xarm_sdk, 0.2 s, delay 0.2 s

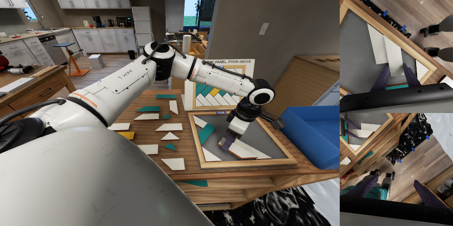R 299 -222 308, 0 0 -100, 0 -100 0, 128. L 510 87 57, 0 0 -100, -100 -6 0, 47. Base. Head 46 42. Camera 128 60 493, 52 53 -67, 72 -70 0
right.set_servo_cartesian([299.2, -222.5, 308.0, -180.0, 0.0, 0.0])
right.set_gripper_position(850)
left.set_servo_cartesian([510.1, 87.0, 57.3, 179.8, -0.1, -86.6])
left.set_gripper_position(314)
base.move(0.0, 0.0, 0.0)
head.move(45.8, 42.0)

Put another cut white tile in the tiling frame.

right.set_servo_cartesian([299.1, -222.4, 308.1, -180.0, 0.0, 0.0])
left.set_servo_cartesian([508.9, 90.0, 44.9, 179.8, -0.1, -86.6])
left.set_gripper_position(249)
